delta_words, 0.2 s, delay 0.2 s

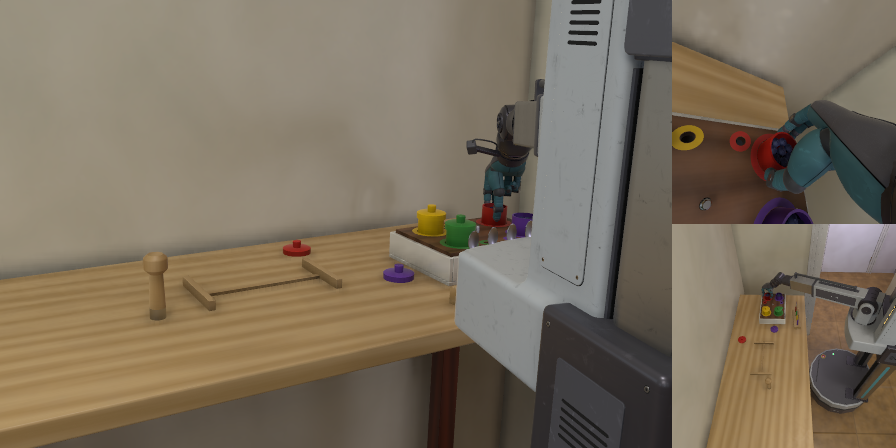R 340 377 1531, 0 100 1, 3 -1 100, 49, tips 15 12 122, 24 77 123, 6 77 123, -8 29 64, -17 31 56. Base. Camera 464, 0 26 97, 100 -2 0

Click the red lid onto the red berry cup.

R right 1 open 15t500495500i500510500m500509500r499501510l500500511 B500500500
